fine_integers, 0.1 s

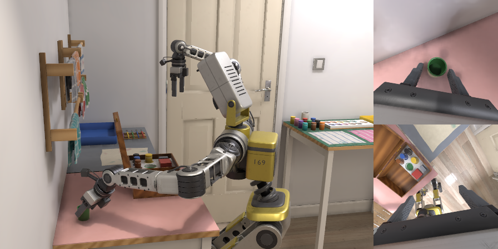R 356 -189 377, 0 0 -100, 0 -100 0, 110. L 511 430 40, 63 -15 -76, -23 -97 0, 61. Base. Camera -196 1631 716, 26 -93 -25, -96 -27 2
35650,-18902,37682,31413,9,6,11000,51063,43023,3969,28568,-3374,10465,6092,0,0,0

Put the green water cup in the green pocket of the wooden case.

35652,-18905,37683,31411,6,3,11000,51898,42847,3668,28568,-3378,10480,6092,-6,0,1
